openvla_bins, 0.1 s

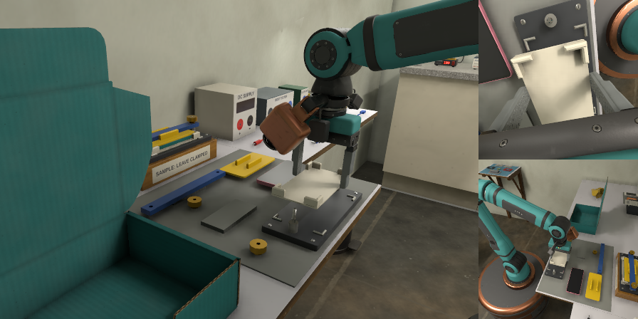R 154 29 732, -4 94 35, 83 23 -51, 85. Camera 1160, 3 -93 -36

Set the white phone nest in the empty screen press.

129 133 131 128 128 128 184
